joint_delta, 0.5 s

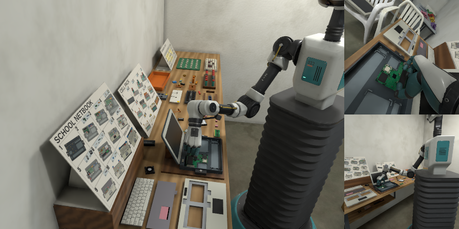R joints 25 7 86 32 -84 -42, 540 -206 39, -2 -1 -100, 71 71 -2, 27, tips 16 18 106, 16 76 108, 6 44 74, -10 40 66, -22 39 59. Torso joints 379. Base. Camera 1231 477 810, -54 -68 -50, -79 61 3

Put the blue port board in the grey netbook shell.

R492534543539470505493t501505500i500494500m500500500r500501499l500500500 B500500500
